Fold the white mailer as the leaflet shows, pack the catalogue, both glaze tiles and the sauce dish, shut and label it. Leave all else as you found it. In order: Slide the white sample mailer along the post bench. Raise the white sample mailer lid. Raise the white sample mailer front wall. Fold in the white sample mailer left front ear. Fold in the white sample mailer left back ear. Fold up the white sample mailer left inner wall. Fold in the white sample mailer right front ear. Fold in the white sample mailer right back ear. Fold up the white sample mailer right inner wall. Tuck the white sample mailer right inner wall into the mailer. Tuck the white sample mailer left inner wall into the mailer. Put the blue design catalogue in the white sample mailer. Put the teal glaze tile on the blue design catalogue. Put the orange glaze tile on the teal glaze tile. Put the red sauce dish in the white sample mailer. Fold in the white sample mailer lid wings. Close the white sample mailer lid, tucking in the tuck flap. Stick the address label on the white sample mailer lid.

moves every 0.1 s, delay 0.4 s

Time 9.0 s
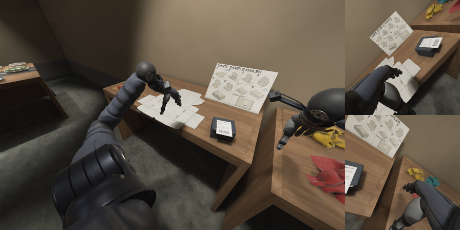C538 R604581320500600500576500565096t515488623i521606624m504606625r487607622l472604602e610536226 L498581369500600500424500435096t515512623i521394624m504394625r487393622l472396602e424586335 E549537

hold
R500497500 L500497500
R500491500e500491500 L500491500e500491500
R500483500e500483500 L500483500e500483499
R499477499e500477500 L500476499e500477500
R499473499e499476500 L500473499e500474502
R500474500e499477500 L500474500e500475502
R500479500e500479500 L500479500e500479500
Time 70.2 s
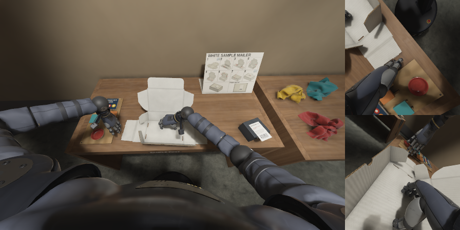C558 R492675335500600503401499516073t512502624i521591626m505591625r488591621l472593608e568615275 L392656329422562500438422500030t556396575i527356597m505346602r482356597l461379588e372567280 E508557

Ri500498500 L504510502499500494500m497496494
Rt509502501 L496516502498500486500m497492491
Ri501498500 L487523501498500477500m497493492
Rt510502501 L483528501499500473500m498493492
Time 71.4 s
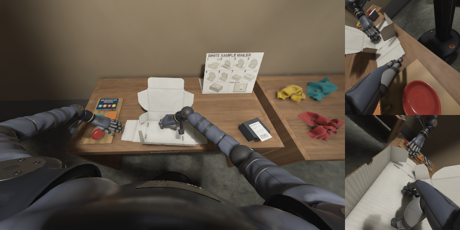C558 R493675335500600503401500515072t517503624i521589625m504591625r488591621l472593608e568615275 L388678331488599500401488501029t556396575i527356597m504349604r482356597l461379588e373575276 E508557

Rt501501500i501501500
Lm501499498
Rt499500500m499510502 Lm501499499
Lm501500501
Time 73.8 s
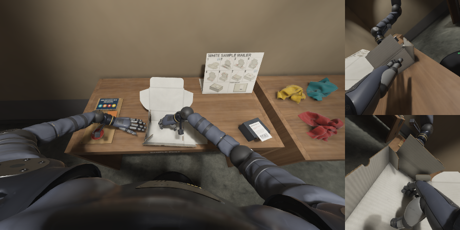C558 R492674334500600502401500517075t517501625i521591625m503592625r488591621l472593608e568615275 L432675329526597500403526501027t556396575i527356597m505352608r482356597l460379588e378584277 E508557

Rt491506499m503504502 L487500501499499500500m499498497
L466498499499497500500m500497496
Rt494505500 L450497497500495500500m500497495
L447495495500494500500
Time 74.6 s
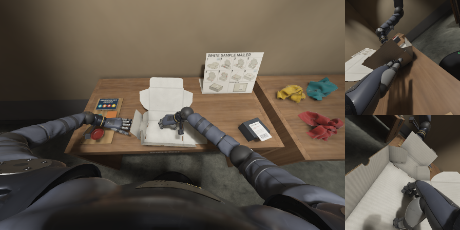C558 R492674335500600503401499517072t511505624i520591625m504593625r488591621l472593608e568615275 L418673327527596501404527496032t556396575i527356597m504343597r482356597l460379587e375582274 E508557

R505505494t502501500 L473460483497485510500
R505482494 L486449480496483514500
R503460496t503499500 L496458484496487511500
R502444500t503497500m499498499 L501480491
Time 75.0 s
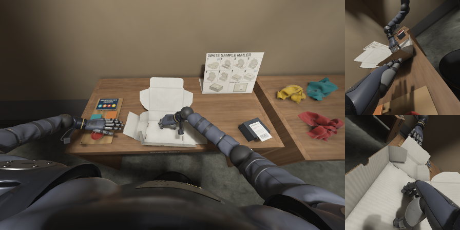C558 R492674335500600503401500516071t511505624i521590625m505592625r488591621l472593608e568615275 L398664322523597505405523480030t556396575i527356597m505346600r482356597l460379587e368571265 E508557

R509452494499502498500m498497498 L501497497
R519466489498505498500m498498498
R533481482498508497500
R544490477498510497500m499500499
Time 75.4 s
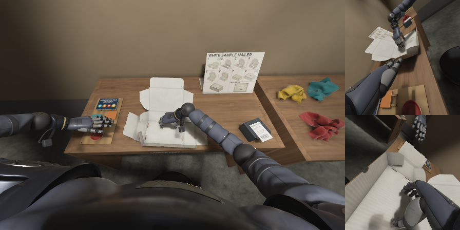C558 R493663332502600500401502516072t513505624i521590625m507593628r488591621l472593608e571614274 L391647314506600503409507460030t556396575i527356597m504347602r482356597l460379587e363542256 E508557

R549495474498512497500
R550496473498512497500
R548497473498512496500
R547497474498512496500
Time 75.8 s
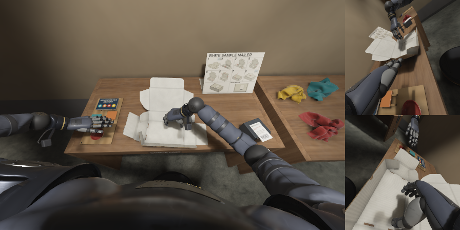C558 R505650326506600499403506524072t515503624i521590625m504591626r488591621l472593608e582612273 L392647314507600502409507460030t556396575i527356597m504347602r482356597l460379587e364541255 E508557

R548497475498512496500
R549496475499512496500
R549496474499512497500
R548496474498512497500
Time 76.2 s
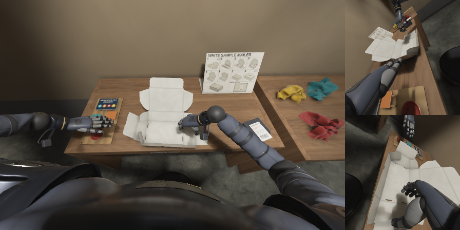C558 R525648315510599495409511541072t515503624i521590625m504591625r488591621l472593608e599611259 L392647314507600503408507460030t556396575i527356597m504347602r482356597l460379587e363541256 E508557

R533497482498508497500
R514499493
hold
hold
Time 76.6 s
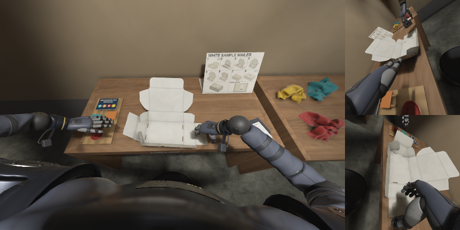C558 R546646304513599491419516557072t515503624i521590625m504591625r488591621l472593608e614604243 L391647314507600503408507460030t556396575i527356597m504347602r482356597l460379587e363541256 E508557

R499501500500500500500
hold
hold
L500499498
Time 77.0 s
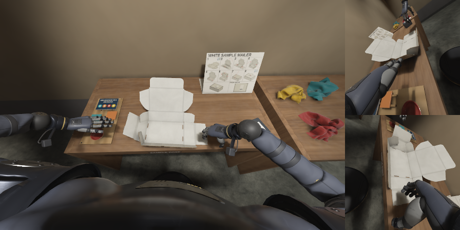C558 R553645301515598489422518560072t515503624i521590625m504591625r488591621l472593608e621598236 L392647314507600502408507460030t556396575i527356597m504347602r482356597l460379587e363541256 E508557

L500498498
hold
hold
Ll500499498
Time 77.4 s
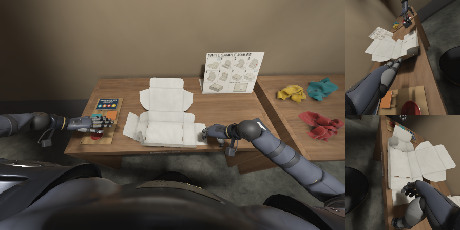C558 R552645301515598490422518560072t515503624i521590625m504591625r488591621l472593608e621598236 L392647314507600503408507460030t556396575i527356597m504347602r482356597l460379587e363541256 E508557

Lt505503501i499503503m500501501
Lt520524514i498511511m500509508r501503504
Lt519553533i496525521m500523517r503512512l502500501
Lt492579544i495532522m500535519r504524519l506507508
Lt447590536m500529514r504527518l509512511
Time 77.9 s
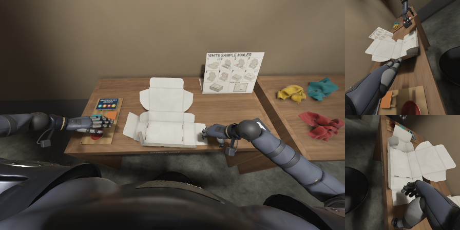C558 R552645300515598489422518560072t515503624i521590625m504591625r488591621l472593608e621598236 L392647313507600503408507460030t556396575i527356597m504347602r482356597l460379588e363540256 E508557

Lt447565518i498513507m500523507r503522511
Lt461531503i500505503m500513503r502514506l504505504
Lt485514497r501508502l503505504
Lt492506498i500502501m500502500r500504501l502504503
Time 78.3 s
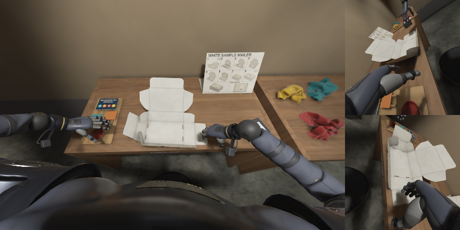C558 R552645300515598490422518560072t515503624i521590625m504591625r488591621l472593608e621598236 L392647313507600503408507460065t568461615i522385620m504377621r485374613l465384593e363540256 E508557

hold
Rt509504501i500505499m500502500
Rt537525498i501520495m500514501r499506500l500501500
Rt554551483i503537485m500533497r498523496l498505498
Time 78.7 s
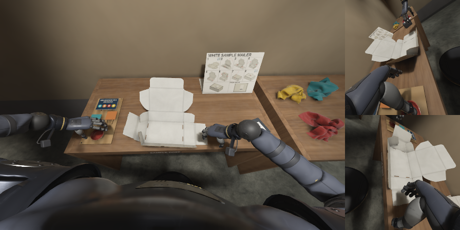C558 R552645300515598489422518560072t515503624i521590625m504591625r488591621l472593608e621598236 L392647313507600503408507460096t518509624i521395624m504393626r488393621l471394601e363540256 E508557

Rt545571464i504539480m501551483r497534491l493517490 Lt500501500
Rt508575454i504527483m501540482r496537484l490523484
Rt485553465i502513490m501526482r497526485l491521483
Rt481527482i501507493m500512489l494514487
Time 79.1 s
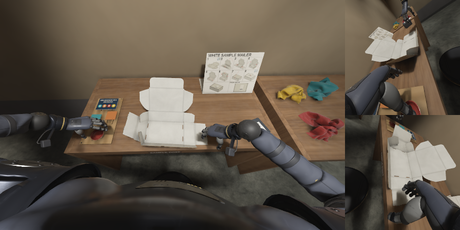C558 R552645300515598489422518560071t540516625i522604622m504600626r487595622l472593608e621598236 L392647313507600503408507460096t515512623i521394624m504394625r488393621l472395602e363540256 E508557

Rt489508496i500505495r499509491
Rt495503500i500504495 L501500500t500496501i500502500m500502500r500502500l500501501
R500507487500502500500t497501500r500504495l499503496 L515495506499499501500t500488501i500510501m500510500r500511500l500507504
R499516468501503501500t498501500l500501498 L535487515499499503500t500486501i500514501m500512500r500512500l500508504
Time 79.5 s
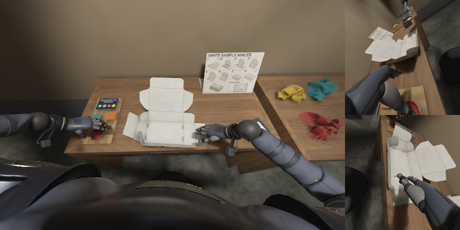C558 R552645300515598489422518560030t563599577i526639603m505650606r483638605l462615594e621598236 L392647313507600503408507460096t515512623i521394624m504394625r488393621l472395602e363540256 E508557

R499521455501504502500t498501500i500499500 L547482520499499503500t500488501i500506501m500512500r500511500l501508504
R499521453501504502500t496502500i500499500l500503497 L551481520499499503500i500505500m500505500l501502501
R498523456501504501500t499501499i501503496 L551484519499498502500t500496498i500496500m500489500r500489500l500492496
R496525462500505500500t499501499 L550487519499498502500t500489498i500494500m500490500r500486500
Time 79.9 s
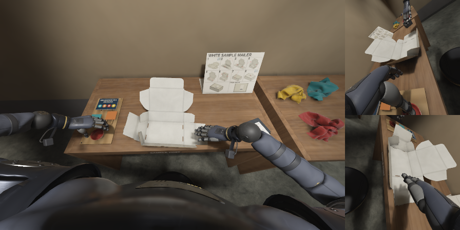C558 R552648297514598489424518562029t556603575i526641600m504653602r482644598l460619590e621598234 L396645315506600501409506460090t515506624i521402625m504400625r488401622l472400605e363540255 E508557

R492530475499506499500l499502497 L550493516499499502500t500503499i500499500m500504500r500504500l500504502
R489536490498507498500l499502497 L551499512t500504500r500511500l500509504e507549512
R491528498 L553504508500499501500m500504500r500511500l500509504e511549515
R496512500499502499500 L555507506i500503500m500503500l500502501
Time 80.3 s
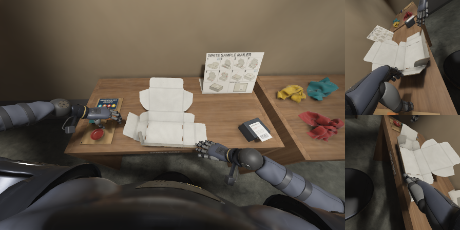C558 R551657278512599490427515567026t554605574i526639602m504653602r483645597l461621587e624593219 L417638324502600500409501458077t515495625i521405626m504400626r488400622l472399604e363544258 E508557

R500502501t501499500 L555509503t500497500i500501500m500501500r500501500l500501500
L555509503t500485500i500506501m500505500
Rt502499500 L551513503t500501500i500502500m500502500
L544519503
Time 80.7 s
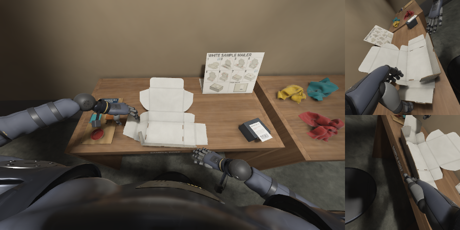C558 R548669273513598487433518572027t554605574i527640601m504653602r483645597l460621587e619599212 L440638328500600499409499458075t515496624i521406626m504406626r488408622l472407608e366565263 E508557

L532530502i500499499
L520542501
L511550499500500501500
L507553499
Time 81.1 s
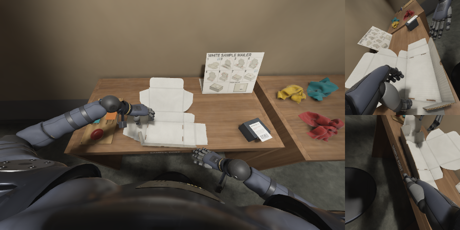C558 R548669273513598487433518572028t555604574i527640601m504653602r483645597l460621587e618600212 L462643330499600499409499457066t515491625i521410626m504410626r488409622l472408608e377585272 E508557

L504547499500500501500
L501537499
L500526500
L499520500
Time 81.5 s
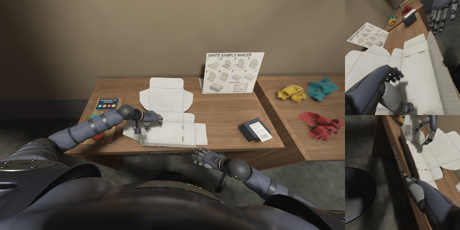C558 R548669273513598487433518572028t556604574i527640601m504653602r483645597l460621587e618600212 L471661330498600499410498457072t515497625i521410625m504410626r488409622l472408608e387598274 E508557

L497518498m499497501
Li500498500m499495501
Lm499494501
Li500497500m499493501
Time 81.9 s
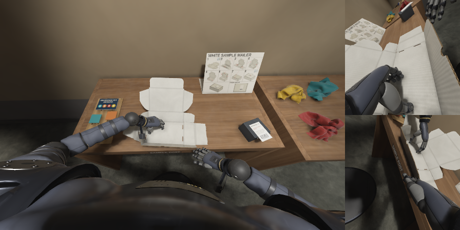C558 R548669273513598487433518572028t556604574i527640601m504653602r483645597l460621587e618600213 L472674331499600500409499457070t515497625i521411625m505413625r488409622l472408608e392604273 E508557

Lm499492501
Li500496500m499491501
R500500503
R500500505500500500500 Li500496501m499490502
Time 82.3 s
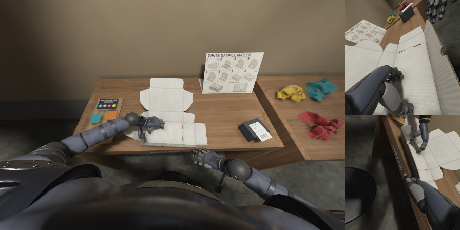C558 R548670274513598487433518572028t556604574i527640601m504653602r483645597l460621587e618600213 L472675331500600501409500458070t515497624i521411625m504413624r488409622l472408608e392605274 E508557

R500500507 Lm499490502
Li500495501m499490502
Lt500501500
Lm499491501
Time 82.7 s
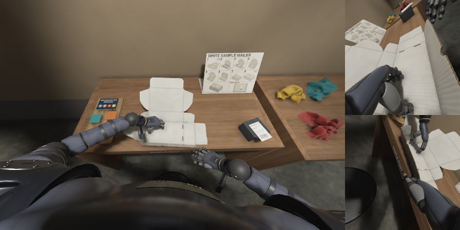C558 R548669274513598487433518572028t556604574i527640601m504653602r483645597l460621587e618600214 L472674332500600501409500458070t515497624i521411625m504412624r488409622l472408608e392605274 E508557

Li500494499m499491501
R501498508498499498500
R501491526491496493500 Li500493499
R499484543486493488500 Li500495499
R494480550484491484500r500499501 Li500502500
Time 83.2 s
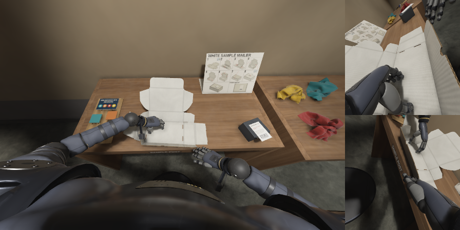C558 R548669275513598488433518572028t556604574i527640601m504653602r483645597l460621587e618601214 L472674332501600501409501457071t515497624i521411626m504410625r488409622l472408608e392604274 E508557

R487480550484489483500 Li500504500m500490502
R480480548485488483500 Lt500500501i500505500
R475482543487487483500r500501500 Li500505500
R469485536490486485500r500502499 Li500505500
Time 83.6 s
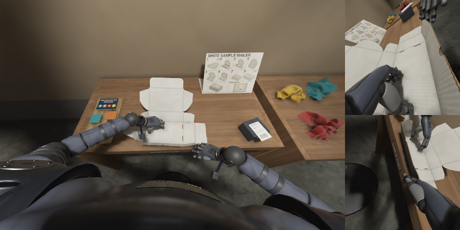C558 R548666283523595478432532566028t556604574i527640601m504653602r483644598l460621587e613607227 L472674332500600501410500457075t515498624i521405625m504410624r488409622l472408608e392605274 E508557

R465488527493486488500e457492553 Lt500499500m499489502
R467493515497488493500e472488539 Lm499488502
R474498506499490498500i500504494r500500499e485490524 Li500503501
R486501502i501505493r500499500e494495510
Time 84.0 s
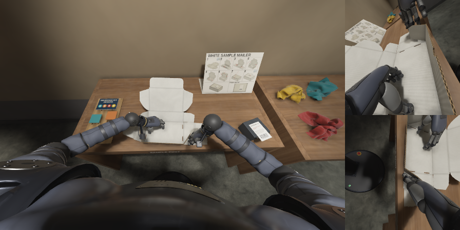C558 R542657301550580466434561544027t556604574i527640601m505653603r483644598l460622587e595614259 L472674332500600501410500457074t515498625i521408625m504410624r488409622l472408608e392605274 E508557

R496501502500498501500i501505493 Lm499488503
Ri502505493
R507500502499503500500i502504493r500501500
R527495501499511500500i502504493e529487499 Li500503500m499487502
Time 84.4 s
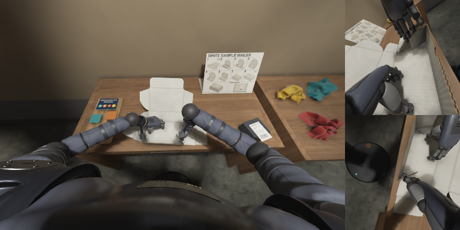C558 R530653308565570471436571528027t556604574i526640602m504653602r482645598l460622587e582610277 L472674331500600501410500457073t515498625i521409625m504410624r488409622l472408608e392605274 E508557

R546491501500519500500i502503494e550474498 Lt499499500
R553486505500524500500i501501497e551473493
R545485507499522500500i500500499e537482488 Li499500500
R524491506499512500500 Li500499500
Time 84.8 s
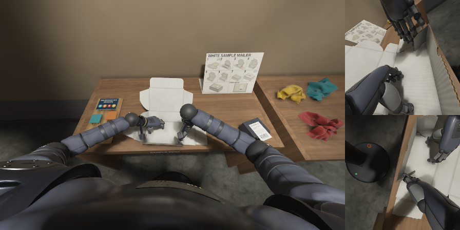C558 R530653308565571472435571528029t556604574i526642599m504653602r482645597l460622587e582609277 L472674332500600501410501457072t515497624i521410626m504410625r488409622l472408608e392605274 E508557

R506498503i499500499
Ri499500499 Li500498500m499487501
Li500498500
Ri500501499 Li500498500
